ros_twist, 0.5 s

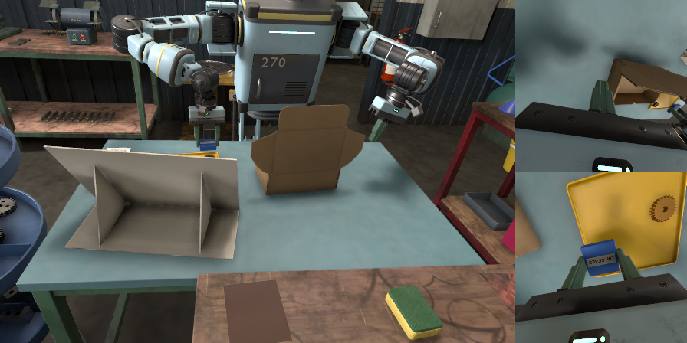R 363 -322 104, 11 0 -99, 5 -100 1, 54. L 504 197 176, 1 -31 -95, 6 -95 31, 0. Base. Camera 1366 -362 627, -83 18 -53, 18 98 6

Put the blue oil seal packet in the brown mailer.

right_twist: {linear: {x: 0.080, y: 0.216, z: 0.028}, angular: {x: 0.00, y: 0.00, z: 0.00}}
right_gripper: {position: 0.049}
left_twist: {linear: {x: 0.000, y: 0.000, z: 0.000}, angular: {x: 0.00, y: 0.00, z: 0.00}}
left_gripper: {position: 0.000}
cmd_vel: {linear: {x: 0.000, y: 0.000}, angular: {z: 0.000}}
